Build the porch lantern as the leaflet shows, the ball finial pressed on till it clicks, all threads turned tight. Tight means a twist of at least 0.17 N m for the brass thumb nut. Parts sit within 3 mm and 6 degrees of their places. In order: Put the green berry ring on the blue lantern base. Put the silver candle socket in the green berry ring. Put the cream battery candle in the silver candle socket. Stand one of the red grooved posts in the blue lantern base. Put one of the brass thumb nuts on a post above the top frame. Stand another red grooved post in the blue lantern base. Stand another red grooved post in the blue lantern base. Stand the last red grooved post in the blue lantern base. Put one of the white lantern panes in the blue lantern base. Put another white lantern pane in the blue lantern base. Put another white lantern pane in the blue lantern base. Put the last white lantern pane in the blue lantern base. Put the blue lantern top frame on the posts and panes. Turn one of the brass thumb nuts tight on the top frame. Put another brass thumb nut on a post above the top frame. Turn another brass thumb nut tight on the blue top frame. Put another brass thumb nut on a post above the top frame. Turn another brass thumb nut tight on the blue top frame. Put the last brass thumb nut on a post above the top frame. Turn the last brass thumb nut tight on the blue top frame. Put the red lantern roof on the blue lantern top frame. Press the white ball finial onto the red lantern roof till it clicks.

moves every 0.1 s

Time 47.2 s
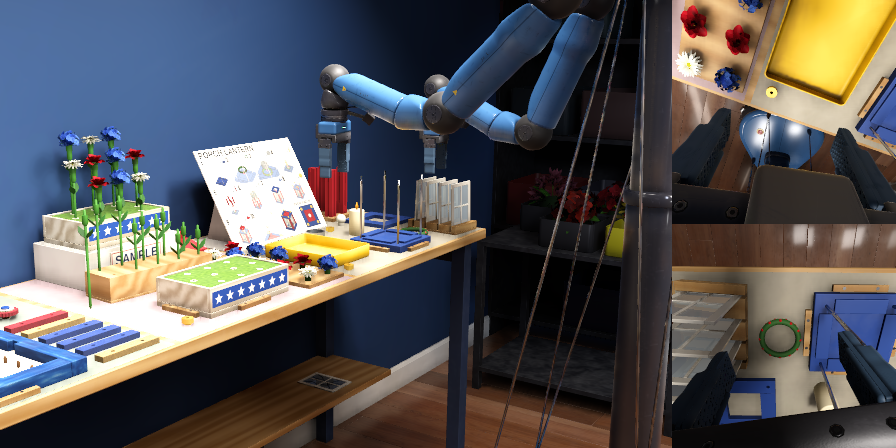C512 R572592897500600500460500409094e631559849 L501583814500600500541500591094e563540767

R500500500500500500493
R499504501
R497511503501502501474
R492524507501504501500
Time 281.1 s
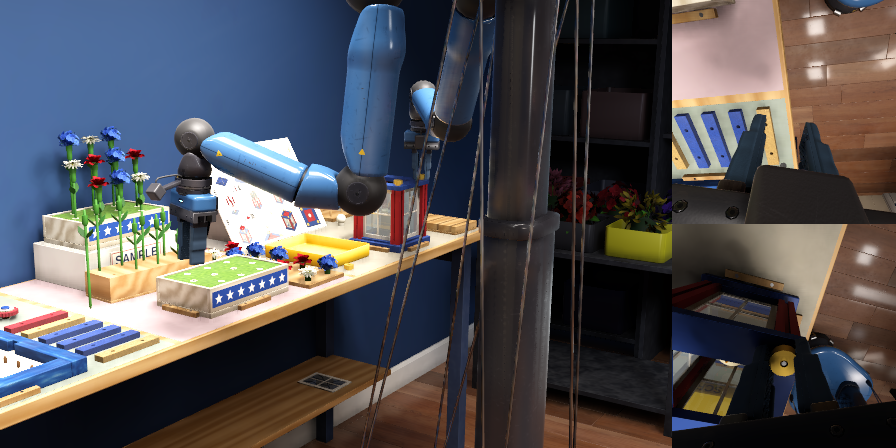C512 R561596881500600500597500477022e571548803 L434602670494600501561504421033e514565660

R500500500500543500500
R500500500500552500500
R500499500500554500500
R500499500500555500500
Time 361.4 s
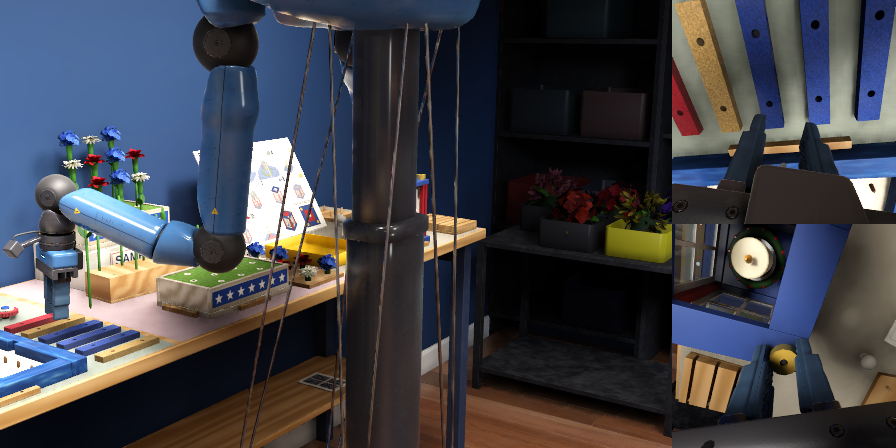C512 R536595899500600500403500525024e526547820 L370628665494600501560504420033e450591654

R500499499499557500500
R500499499499557500500
R500499499500557499500
R500499499500557499500
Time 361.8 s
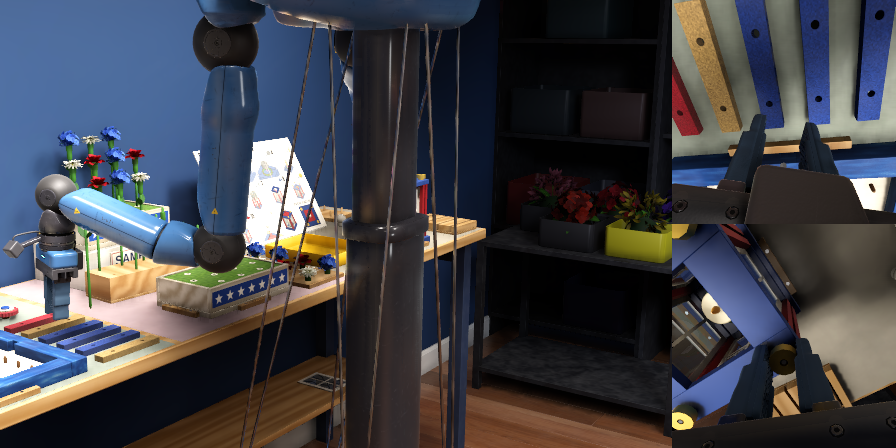C512 R536595899500600500457500590024e526546820 L370628665494600501560504420033e450591654

R500499499500557500500
R500499499499558500500
R500499500499557500500
R500499500500557500500
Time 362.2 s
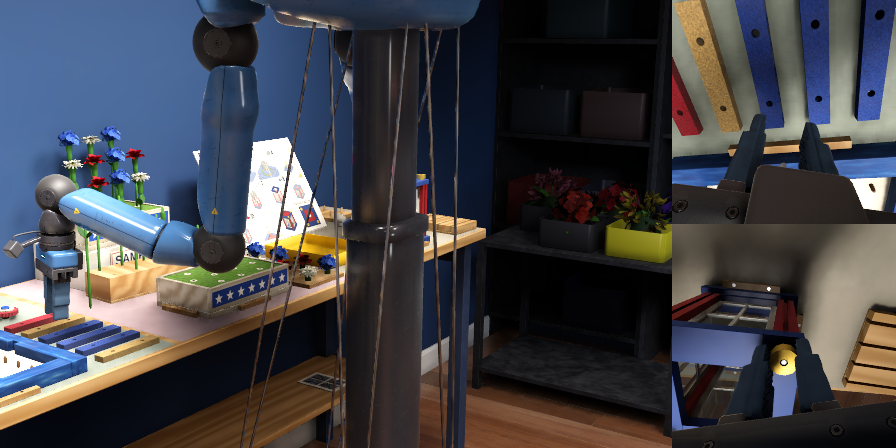C512 R536595899500600500541501591024e526546820 L370628665494600501560504420033e450591654

R500499500500553499510
R500499500500533499508
R500499500500512500500
hold
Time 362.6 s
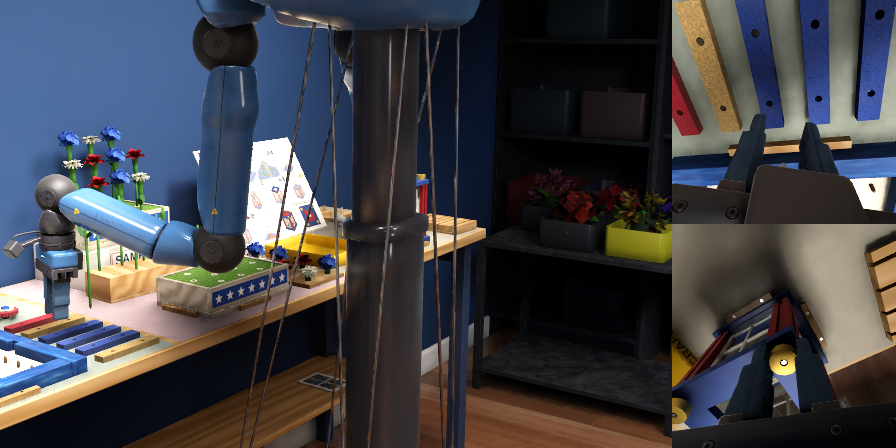C512 R536595899500600500581500559024e526546820 L370628665494600501560504420033e450591654

hold
hold
R500500499500496500500
R500500499500476500500
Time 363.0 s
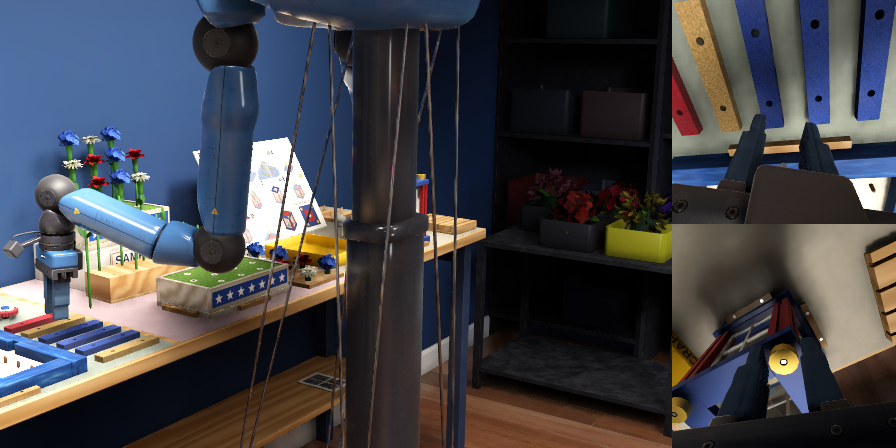C512 R536595899500600500581500559032e526546820 L370628665494600501560504420033e450591654

R500500500500454500500
R500500500500444500500
R500500500500443500500
R500500500500443501500
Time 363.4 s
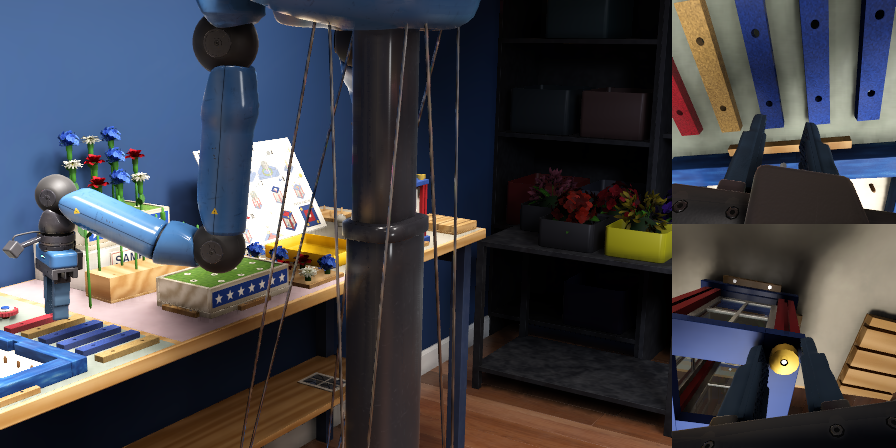C512 R536595899500600500515500599032e525546820 L370628665494600501560504420033e450591654

R500500500500443501500
R500499500500443500500
R500500499500443500500
R500500499500443500500
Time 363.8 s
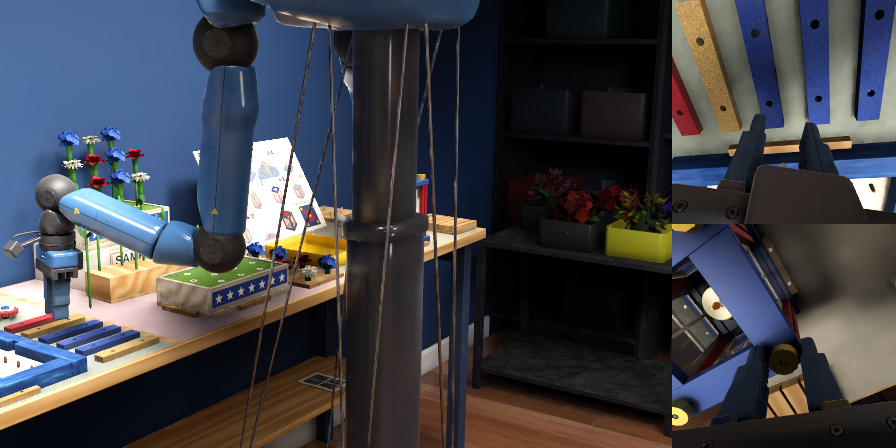C512 R536595899500600500434500575032e526546820 L370628665494600501560504420033e450591654

R500500500500443500500
R500499500500443500500
R500499500500442500500
R500500500500443500500
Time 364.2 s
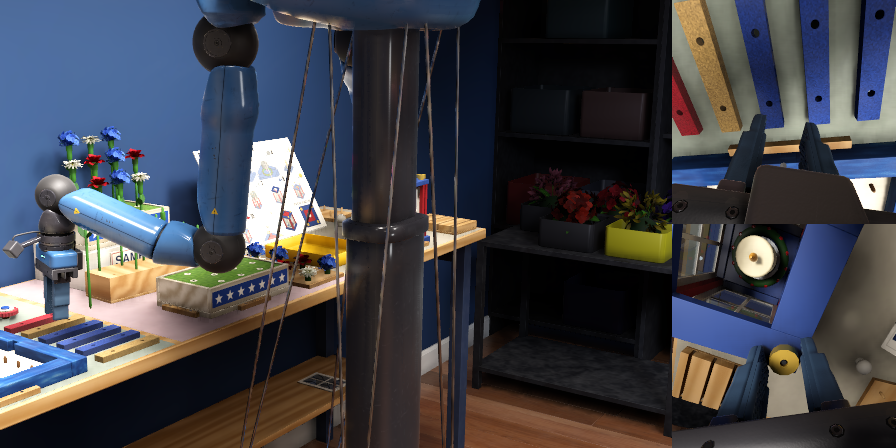C512 R536595899500600500400500508032e525546820 L370628665494600501560504420033e450591654

R500500500500443501500
R500499500500443501500
R500499500500443500500
R500500499500443500500
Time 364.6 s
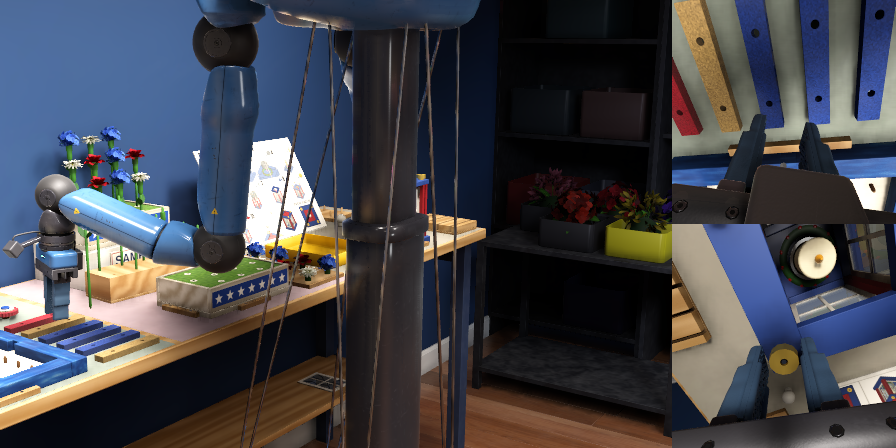C512 R536595899500600499438499422032e526546820 L370628665494600501560504420033e450591654

R500500499500443500500
R500500500500443500500
R500500500500442500500
R500500500500442500500
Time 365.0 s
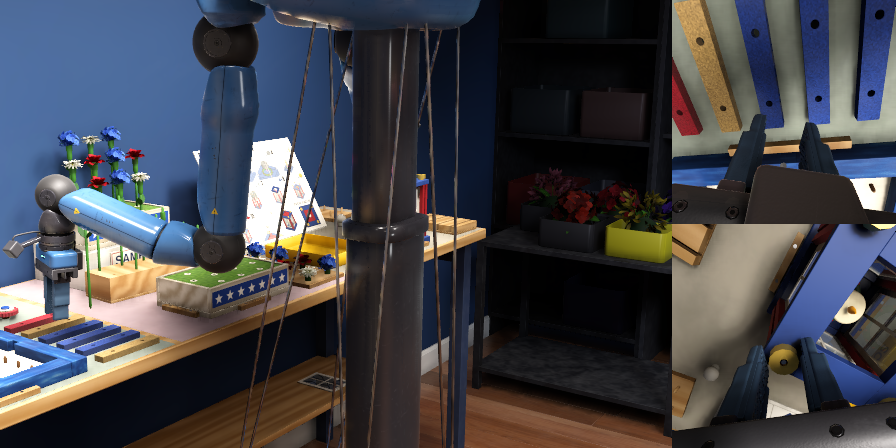C512 R536595899500600499520499402032e525546820 L370628665494600501560504420033e450591654

R500499500500443501500
R500499500500443501500
R500500500501447500500
R500500500501467500500
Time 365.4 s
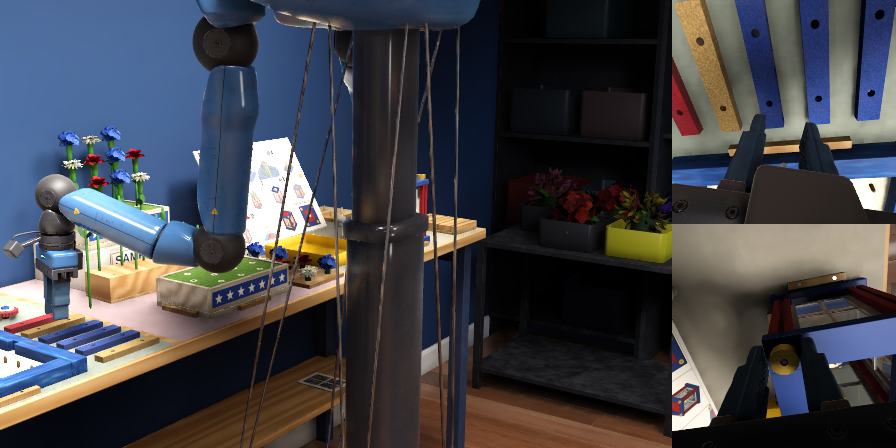C512 R536595899500600500587500451032e525546820 L370628665494600501560504420033e450591654

hold
hold
hold
R500500499500500500468
hold
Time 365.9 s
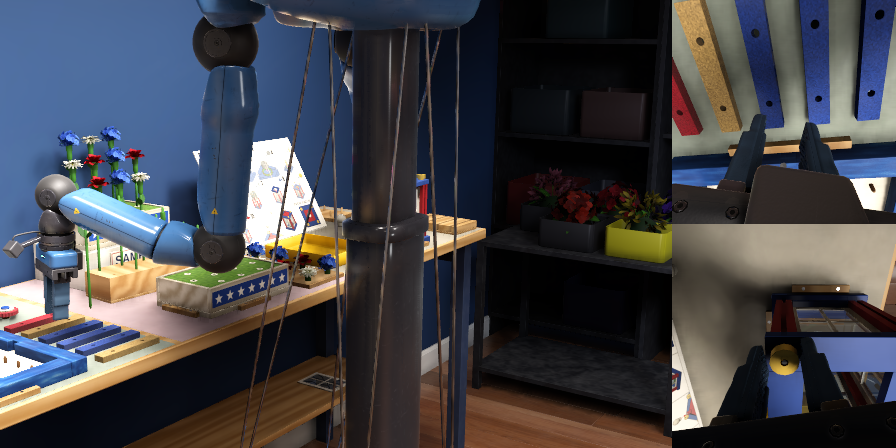C512 R536595899500600500591500459032e525547820 L370628665494600501560504420033e450591654

hold
hold
hold
hold
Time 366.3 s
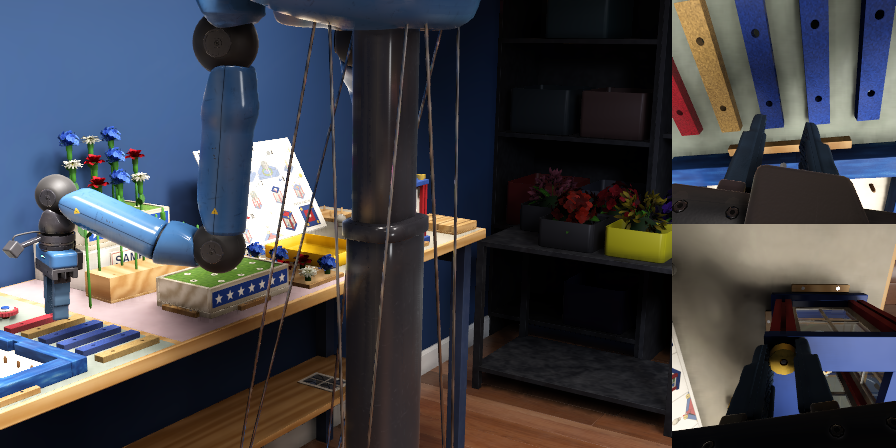C512 R536596899500600500591500459022e525547820 L370628665494600501560504420033e450591654

R500499500500512500500
R500499500500534500500
R500499500500550500500
R500499500500554500500
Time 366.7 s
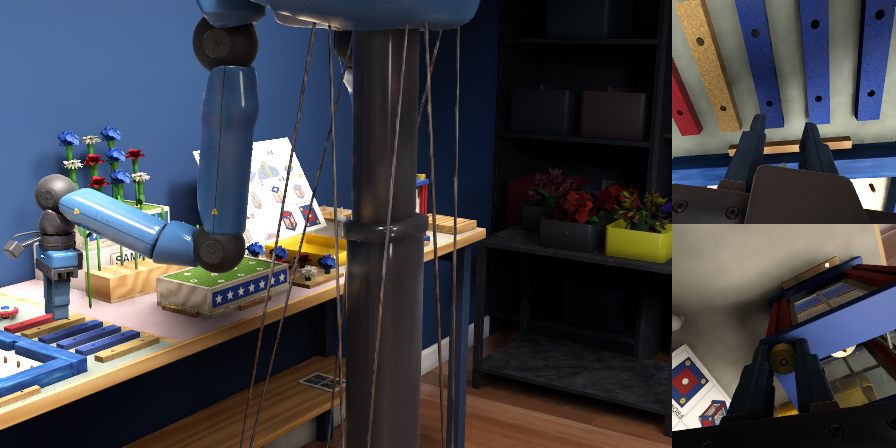C512 R535596899500600500557500418022e525547820 L370628665494600501560504420033e450591654

R500499500500554500500
R500499500499554500500
R501499500499555500500
R501499500500555500500
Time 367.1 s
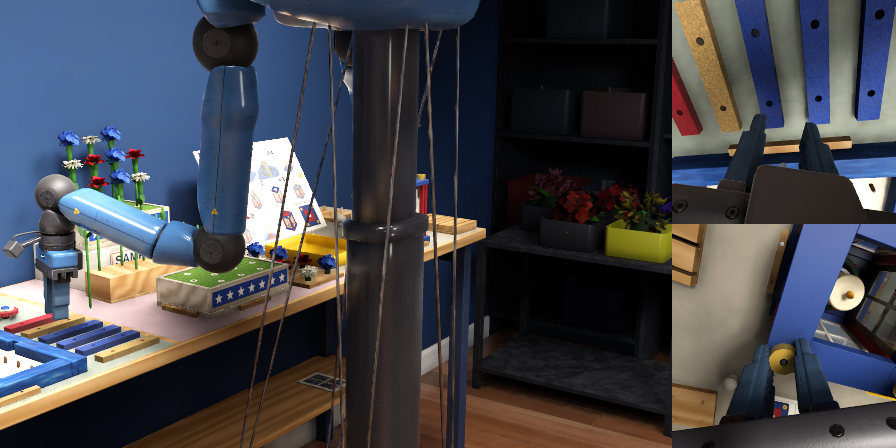C512 R535596899500600500488500401022e525546820 L370628665494600501560504420033e450591654

R501499499499554500500
R500499499499554500500
R500499499499555500500
R500499499499555500500
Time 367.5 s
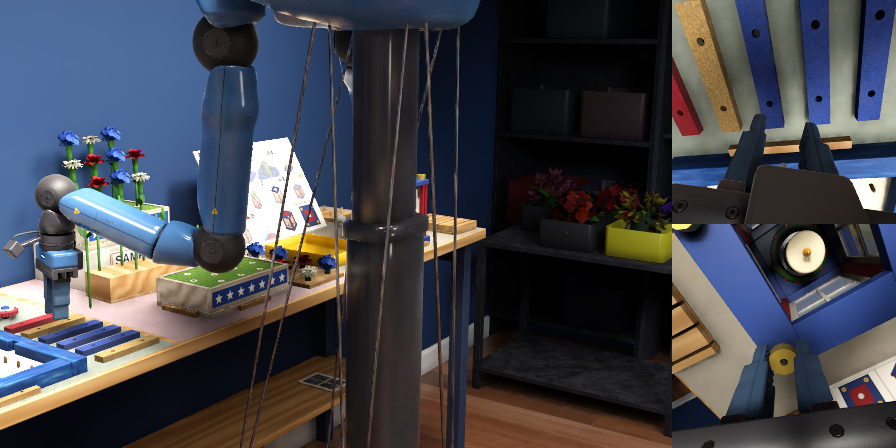C512 R535596899500600500413500451022e526547820 L370628665494600501560504420033e450591654

R500499499499554500500
R500499499499554500500
R500499499499555500500
R500499499499555500500
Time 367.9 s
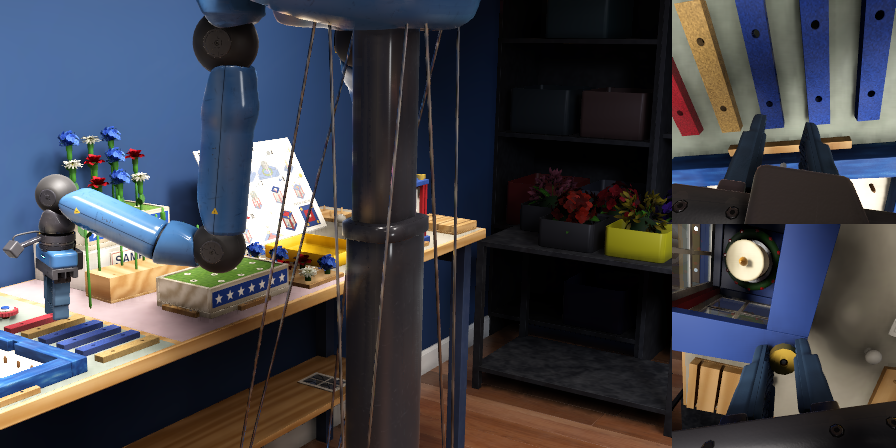C512 R536596899500600500402500522022e526546820 L370628665494600501560504420033e450591654

R500499499500554499500
R500499499500554499500
R499499499499555500500
R499499499499555500500
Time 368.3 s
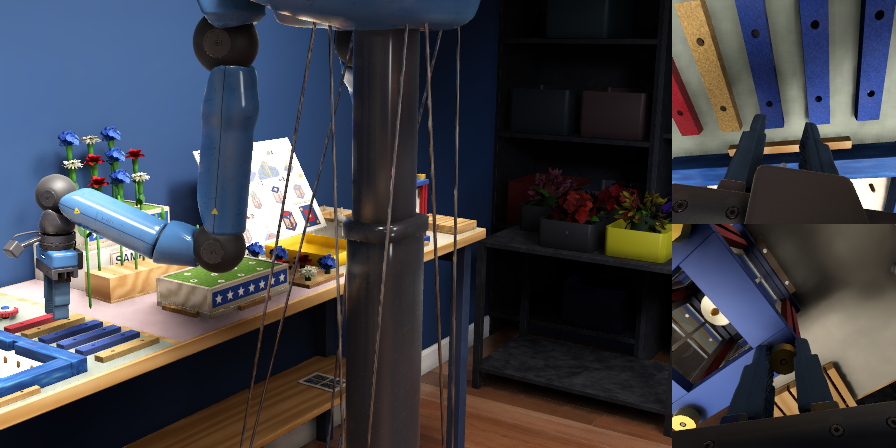C512 R536596899500600500460500591022e526546820 L370628665494600501560504420033e450591654

R499499499499551500500
R499499499500544500500
R499499499499540500500
R499499499499540500500
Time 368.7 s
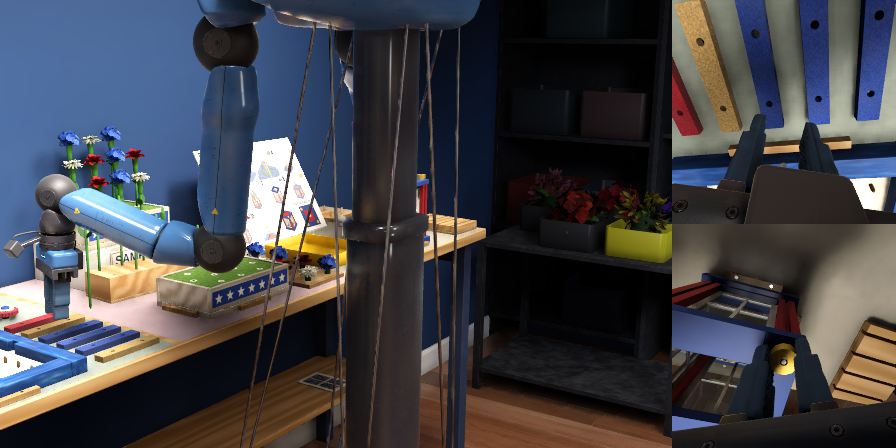C512 R536596899500600500517500598022e526546820 L371628665494600501560504420033e450591654

R499499500500540500500
R499499500500540500500
R499499500500532500500
R500499499500517500500
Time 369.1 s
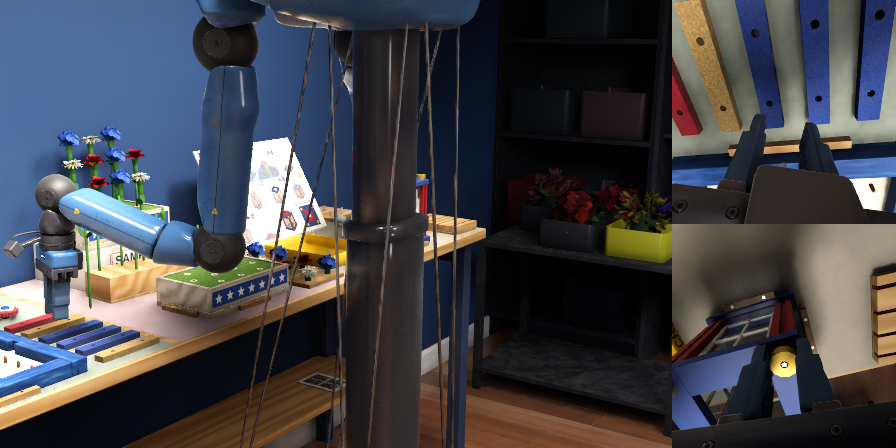C512 R535596899500600500567500574024e525546820 L370628665494600501560504420033e450591654

hold
hold
R500499499499501500510
R501499499499500500509
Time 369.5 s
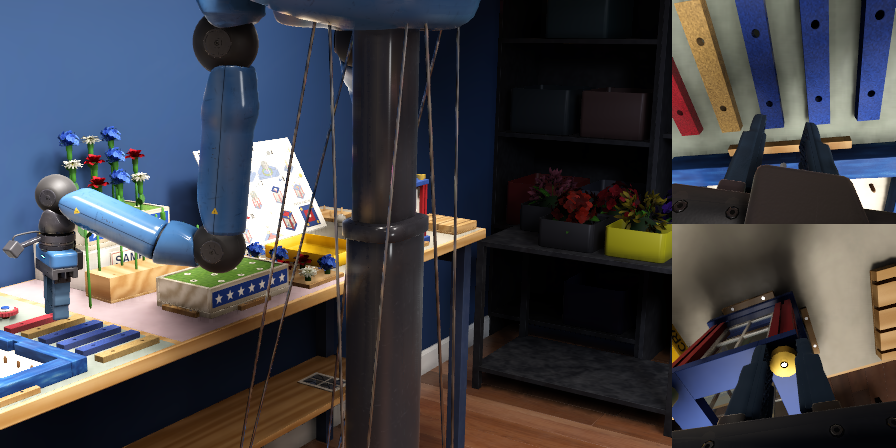C512 R535596899500600500569501572024e525546820 L370628665494600501560504420033e450591654

hold
hold
hold
R500500499
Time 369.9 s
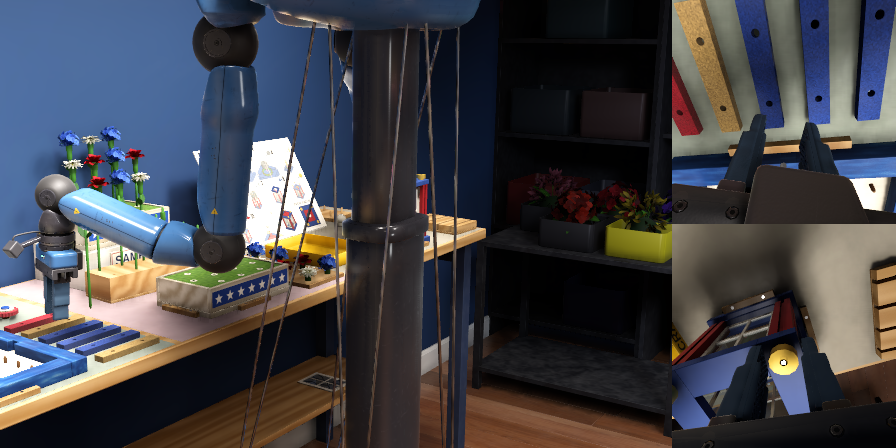C512 R536596899500600499569501573033e526546820 L370628665494600501560504420033e450591654

R499498499
R497489499501498500500
R493480498502495500500
R482482495503488500500
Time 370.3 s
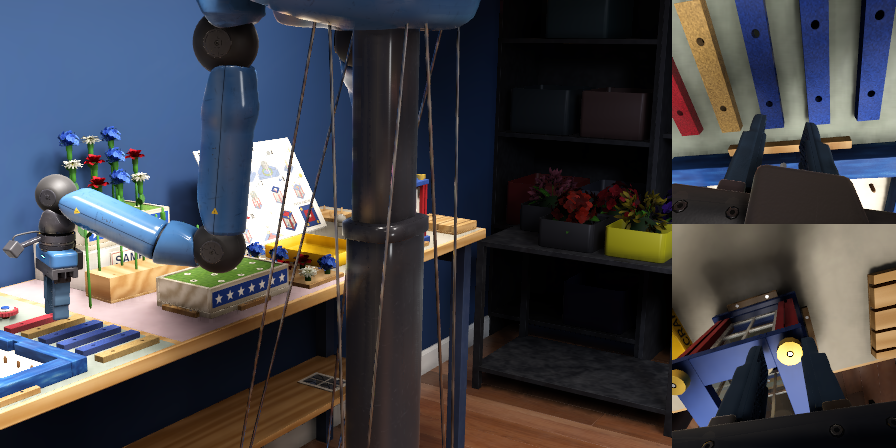C512 R533590898499600502564499577033e525547820 L370628665494600501560504420033e450591654

R470490491505479501500
R458498487508472501500
R450502484509466500500
R446505481508463499500
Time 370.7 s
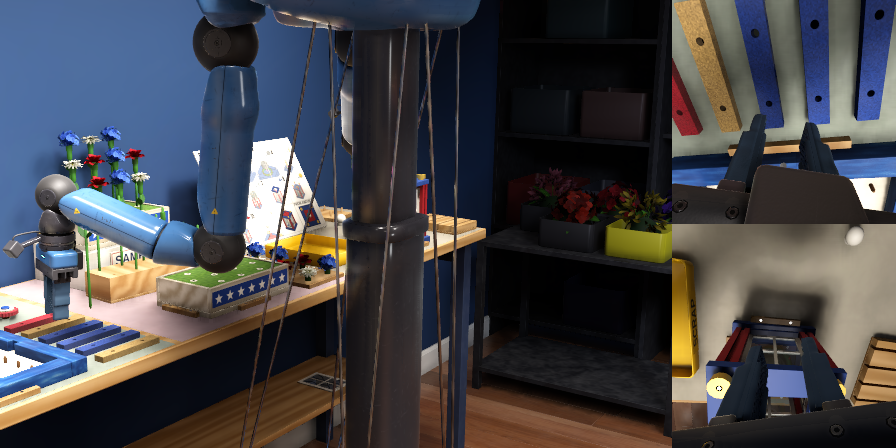C512 R514589892496599512524489596033e517559811 L370628665494600501560504420033e450591654

R445506479508463499500
R445507477508463498500
R445507475507462497500
R446506474506463496500
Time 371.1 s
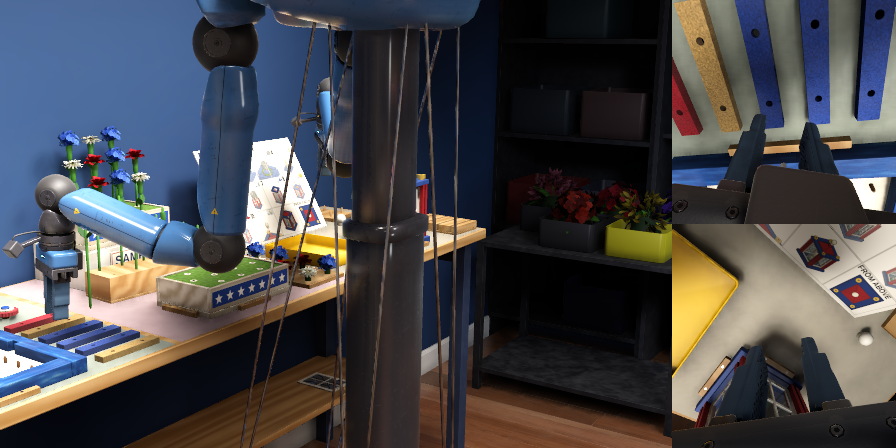C512 R489592881490597520467478592033e508570800 L370628665494600501560504420033e450591654

R446505473505463495500
R446505473504463494500
R446504473504463494500
R446504473503464494500
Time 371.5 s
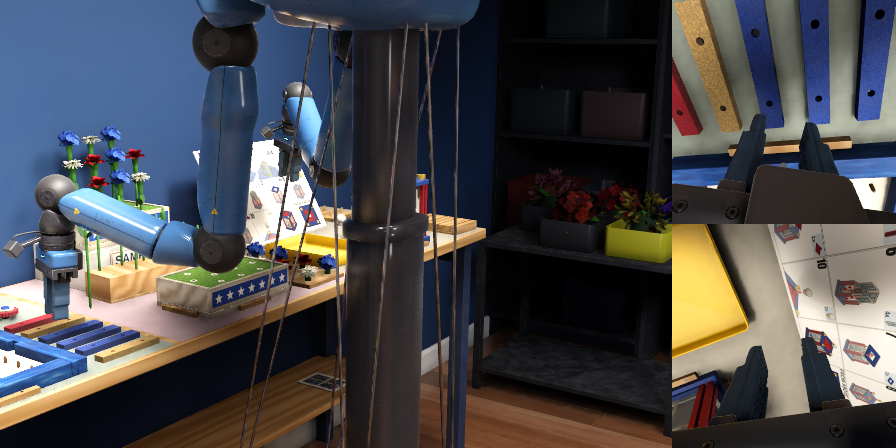C512 R465594869488597521421478557033e499575791 L370628665494600501560504420033e450591654

R446504473503464494500
R446503473503464494500
R446503473502464495500
R446503473501464495500
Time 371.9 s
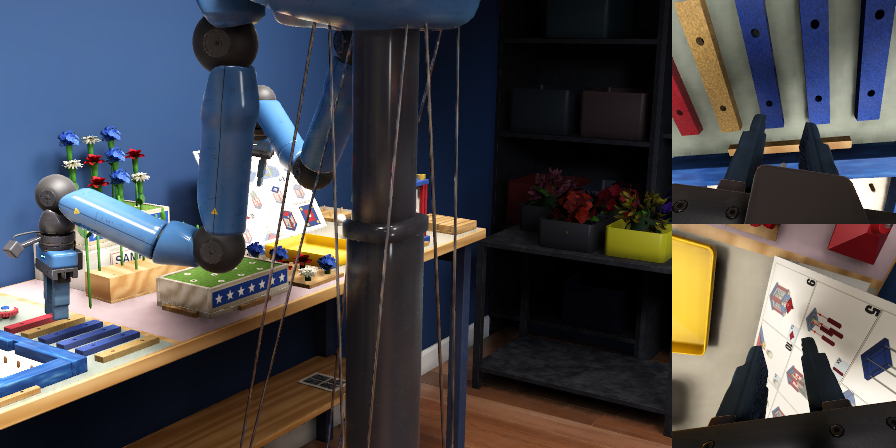C512 R441596856486597517401485506033e489575786 L370628665494600501560504420033e450591654

R447502473502463494500
R446502473502463495500
R446503475502464495500
R448505482502465496500
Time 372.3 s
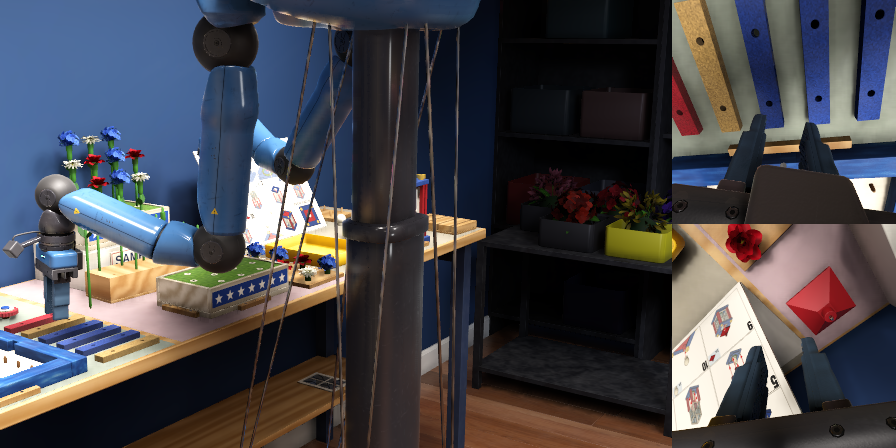C512 R418597845486598513413494452033e478572784 L370628665494600501560504420033e450591654

R450505490502466496500
R458506499502471497500
R468507506502478498500
R479506508502485499500
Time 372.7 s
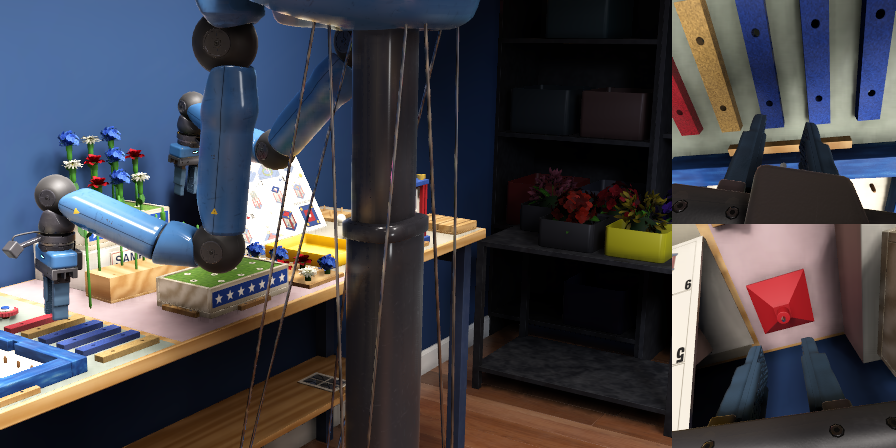C512 R400601844487599510439500421033e467563786 L370628665494600501560504420033e450591654

R488503507501491500500
R495501504501496500500
hold
hold
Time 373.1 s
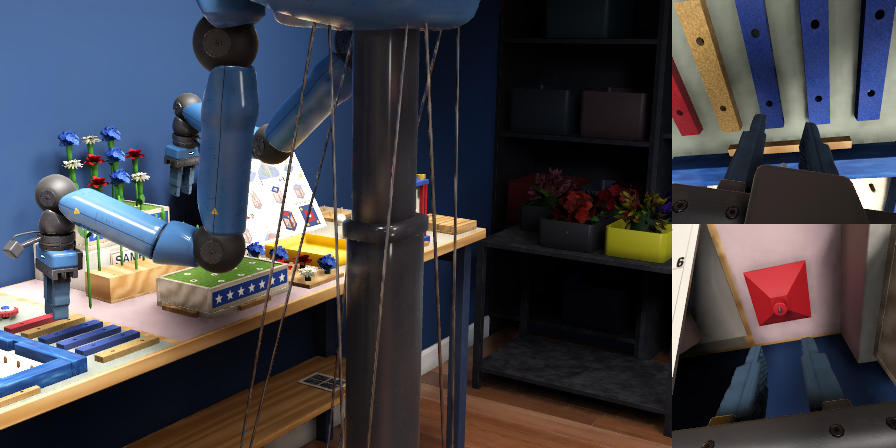C512 R398601846486599510443501418033e464560788 L370628665494600501560504420033e450591654

R500500500500500501500
hold
R500506501500500500500
R501516501
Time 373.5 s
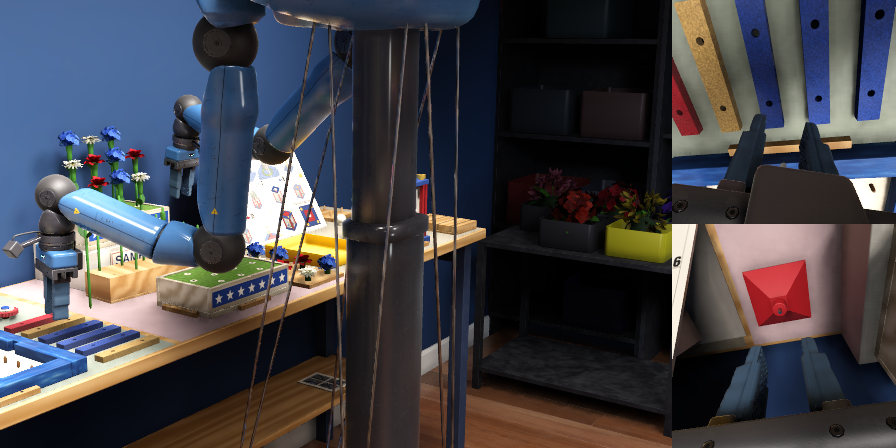C512 R398603846486598510444500417033e465561788 L370628665494600501560504420033e450591654

R501528500
R500538501
R500537501
R501527500
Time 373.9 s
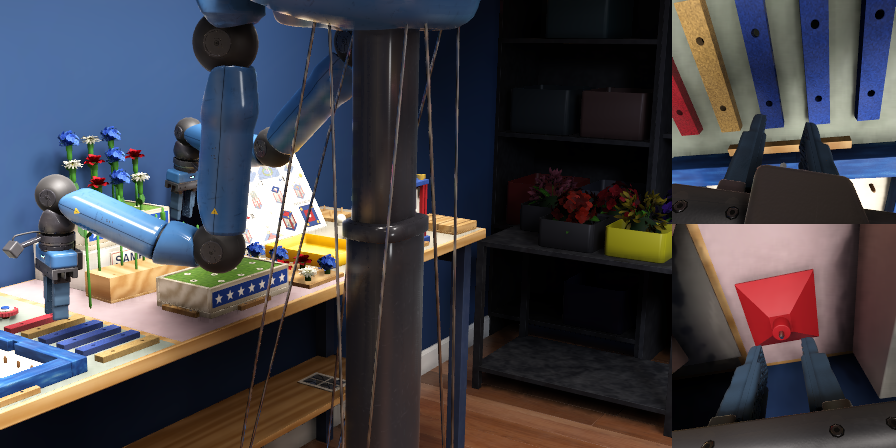C512 R398618846486599510444500417033e466562787 L370628665494600501560504420033e450591654

R501515500
R501506500
hold
hold
hold
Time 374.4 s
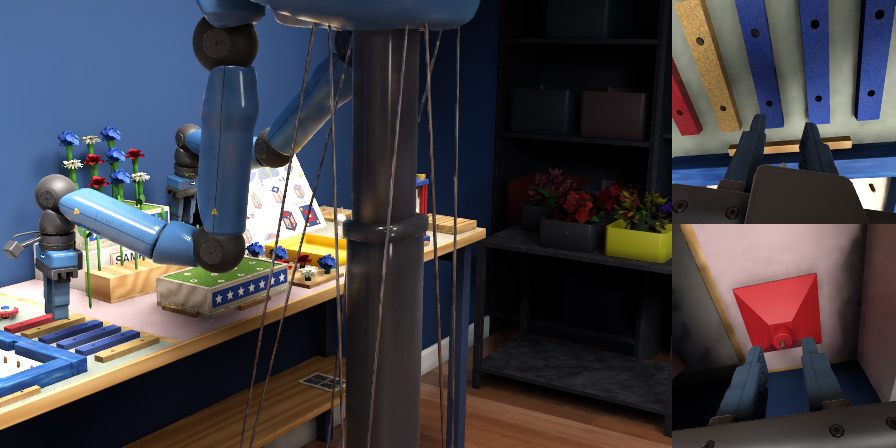C512 R398621846486598510444500417033e466562787 L370628665494600501560504420033e450591654

R499510501
R498520503499499501500
R498520502
R499515501500500500479
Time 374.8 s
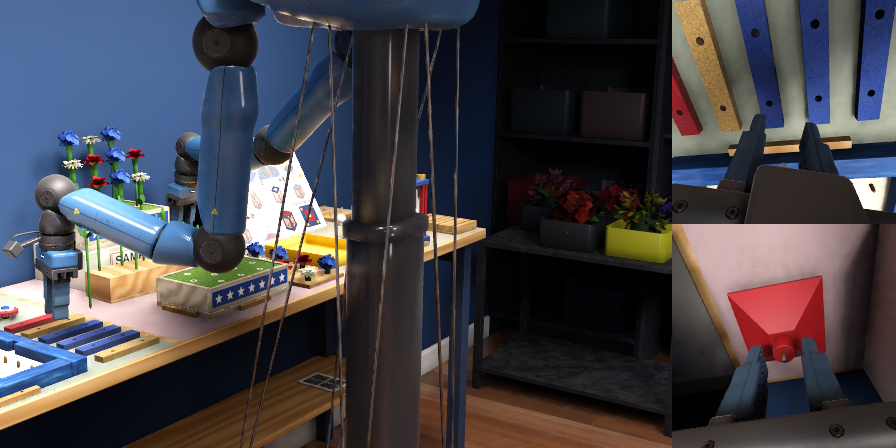C512 R398628847485598509444499417033e465561788 L370628665494600501560504420033e450591654

R500509500
R500503500
hold
hold
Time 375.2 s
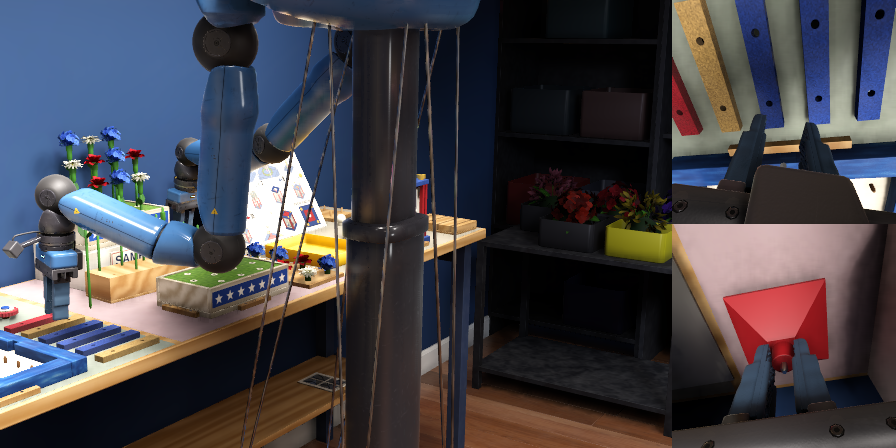C512 R398630847485599509444500417019e465560789 L370628665494600501560504420033e450591654

hold
L500499500
R500495500e501497500 L500495500e500496500
R500487500500500501504e501489500 L500488500e500488500
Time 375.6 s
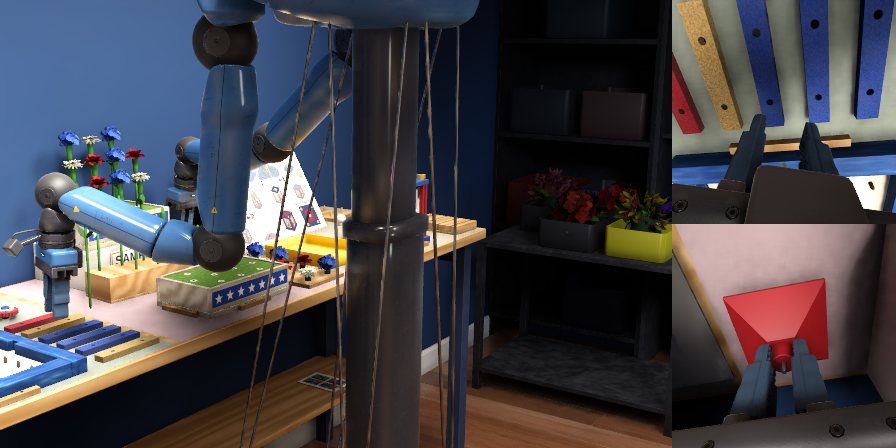C512 R398630847485599509444500417019e465560788 L370627665494600501560504420033e450591654

R500480500e501482500 L500480500e500481500
R501474499500500500500e500480500 L500475499e499479500
R501473499e500480499 L501474499e499479500
R500477499e500479500 L500477500e500479500
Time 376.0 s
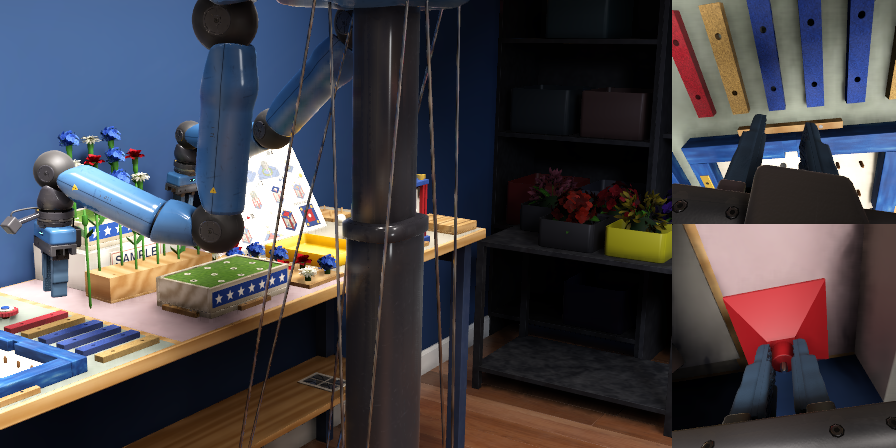C512 R398618847485598509444499417019e465551788 L370616665494600501560504420033e450582654

R500478500e500479500 L500479500e500479500
R500479500e500479500 L500480500e500479500
R500481500e500478501 L500481500e501479500
R500485500e499477501 L500485500e502479500
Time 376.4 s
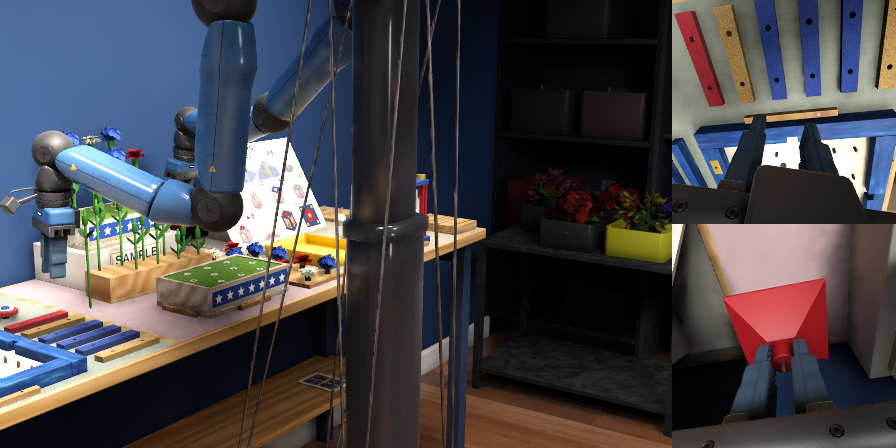C512 R397609847485598509444499417019e465542788 L370607665494600501560504420033e450572654

R500491500e499486501 L501492500e502487500
hold
L500500500
hold
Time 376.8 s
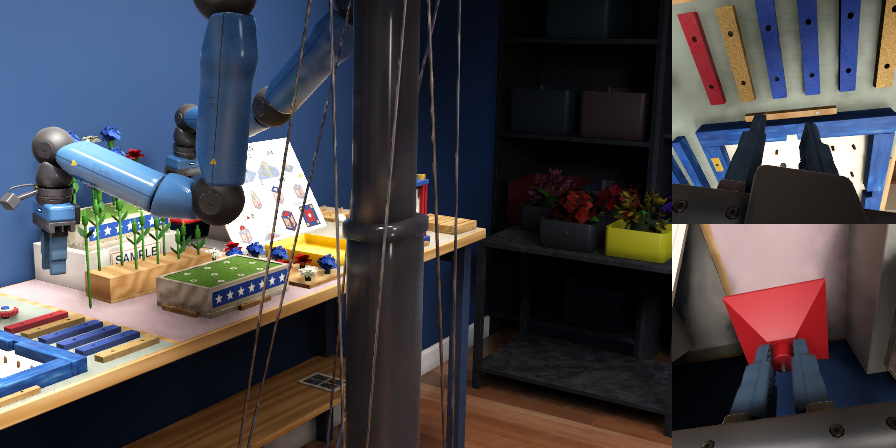C512 R398608847485598509444499417019e465538788 L370606665494600501560504420033e450569654

hold
R510491494
R520481486
R529474480
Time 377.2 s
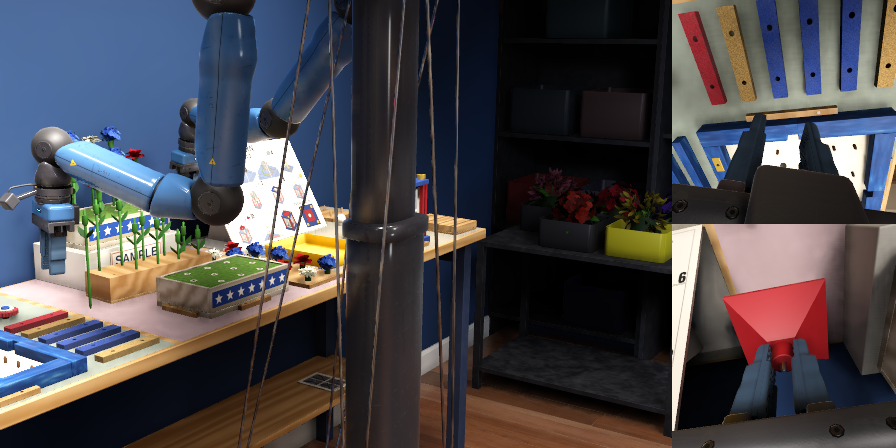C512 R403603843485598509444499417019e470545785 L370606665494600501560504420033e450569654

R534469477
R538466476499501500500
R541465477499503499500
R546466486500507499500
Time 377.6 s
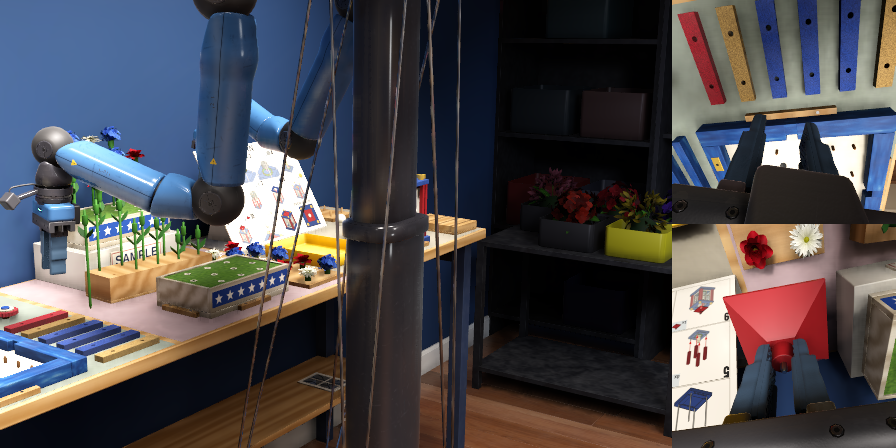C512 R420588834485598510441499419019e481556776 L370606665494600501560504420033e450569654

R549467498500512501500
R549470509502516504500
R547473517506518506500
R548477522508519506500
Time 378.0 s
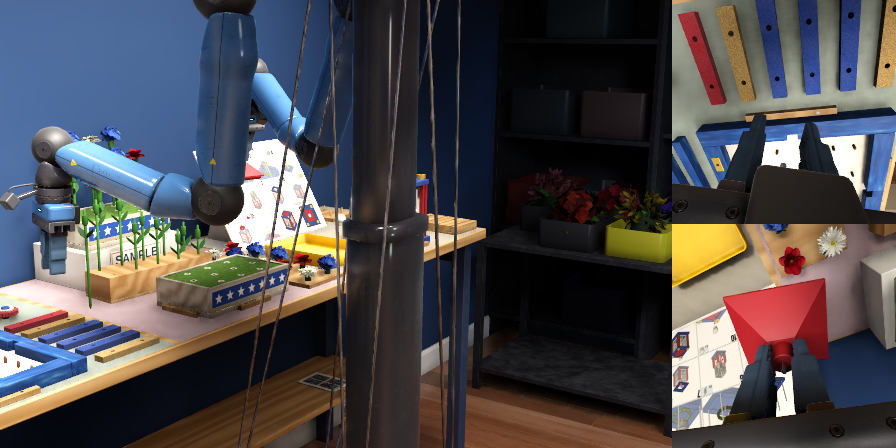C512 R441576839481596520424498436019e492561773 L370606665494600501560504420033e450569654

R551480523507521505500
R553485523504521504500
R555492523503521503500
R556497523502521501500
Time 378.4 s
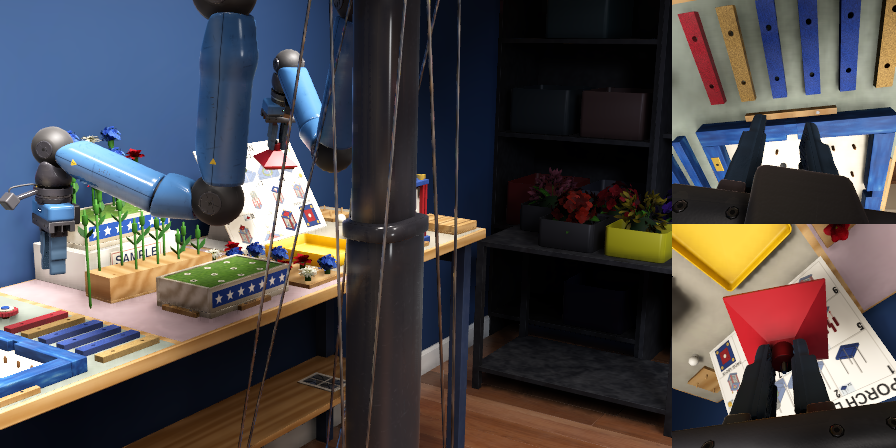C512 R465570849484594531407496463019e501563772 L370606665494600501560504420033e450569654

R558499523500521500500
R558499523499521500500
R558499522498521500500
R557500522498521500500
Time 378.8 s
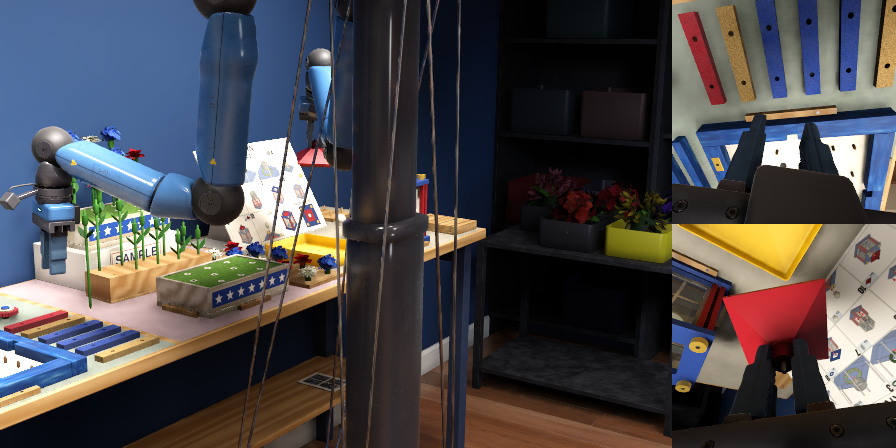C512 R487570858493594533401496490019e507562776 L370606665494600501560504420033e450569654

R557500522498521500500
R557502521497521500500
R556505520495521500500
R554509519493521500500
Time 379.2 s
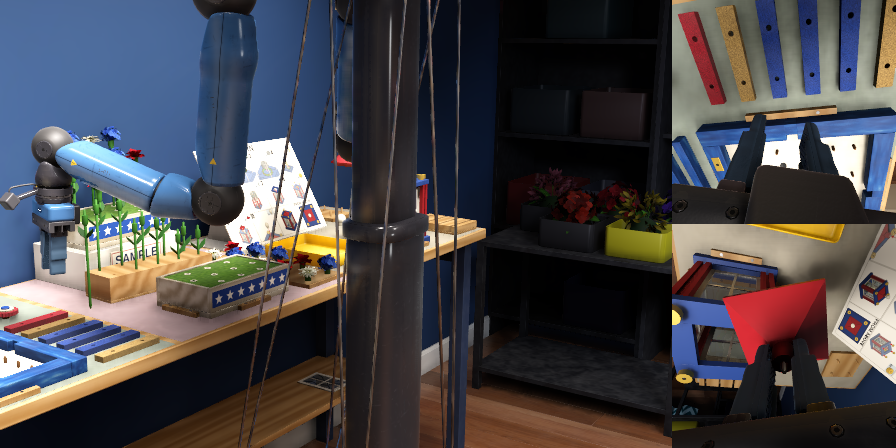C512 R515572869503596527404496526019e514559784 L370606665494600501560504420033e450569654

R552512518492520500500
R548513517492519501500
R543513515493517501500
R533510511496513500500
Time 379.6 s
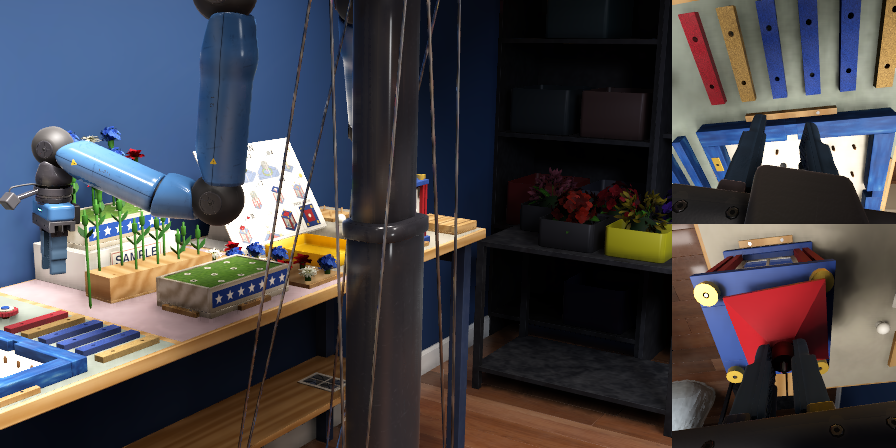C512 R536578876508599514415499552019e521553794 L370606665494600501560504420033e450569654

R522506508499509500500
R511502504
R504500501501501500500
hold
